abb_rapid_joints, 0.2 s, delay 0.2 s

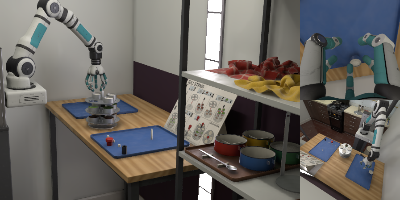R joints -22 26 105 1 47 -88, 548 198 140, 2 2 -100, -33 94 1, 66, tips 0 -41 147, 39 -13 146, 24 33 147, -24 33 147, -39 -13 146. Torso joints 724. Base. Camera -348 -2233 707, 45 86 -24, 89 -46 2
MoveAbsJ [-21.8,26.1,105.4,0.7,47.1,-88.2], vmax, fine, tool0;
g_MoveTo 66.5;
Set_thumb [0.0,-41.2,146.7];
Set_index [39.4,-12.8,146.4];
Set_middle [24.1,33.3,146.6];
Set_ring [-24.4,33.4,146.5];
Set_little [-39.5,-12.8,146.2];
Set_torso [724.3];
Set_base [0.0,0.0,0.0];

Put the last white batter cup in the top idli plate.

MoveAbsJ [-30.0,35.1,97.4,0.3,44.3,-76.9], vmax, fine, tool0;
g_MoveTo 66.6;
Set_thumb [0.0,-41.0,146.0];
Set_index [39.5,-12.8,146.4];
Set_middle [24.5,33.1,146.5];
Set_ring [-24.7,33.5,146.4];
Set_little [-38.9,-12.9,146.1];
Set_base [-0.1,-0.2,0.0];
